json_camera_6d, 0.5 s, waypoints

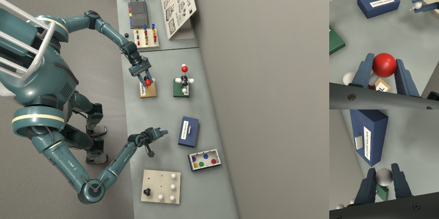R -5 130 1236, 62 -8 78, -66 47 58, 26. L -93 -148 1269, 43 82 39, -79 55 -28, 35. Base. Camera 1292, 6 -37 -93
{"right": {"position": [-0.005, 0.130, 1.236], "rotation": [0.414, 0.878, -0.241, -0.662, 0.472, 0.582], "gripper": 0.026}, "left": {"position": [-0.093, -0.148, 1.269], "rotation": [0.440, 0.191, -0.877, -0.790, 0.546, -0.278], "gripper": 0.035}, "base": [0.000, 0.000, 0.000]}

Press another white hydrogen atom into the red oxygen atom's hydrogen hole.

{"right": {"position": [-0.064, -0.003, 1.246], "rotation": [0.468, 0.790, 0.396, -0.735, 0.099, 0.671], "gripper": 0.024}, "left": {"position": [-0.093, -0.149, 1.268], "rotation": [0.441, 0.193, -0.877, -0.790, 0.546, -0.278], "gripper": 0.000}, "base": [0.000, 0.000, 0.000]}
